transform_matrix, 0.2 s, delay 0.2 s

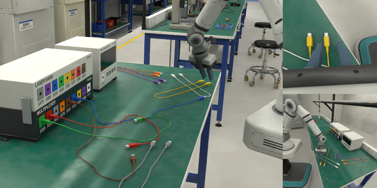R 515 -182 46, -5 -49 -87, -99 10 0, 28. Base. Camera -304 1319 521, 59 -74 -32, -78 -63 3
matrix: -0.087 -0.995 -0.051 0.515 -0.866 0.101 -0.490 -0.182 0.492 0.002 -0.870 0.046; gripper: 0.028
base: 0.000 0.000 0.000

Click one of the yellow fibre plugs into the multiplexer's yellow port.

matrix: -0.085 -0.995 -0.050 0.519 -0.866 0.099 -0.490 -0.191 0.493 0.002 -0.870 0.039
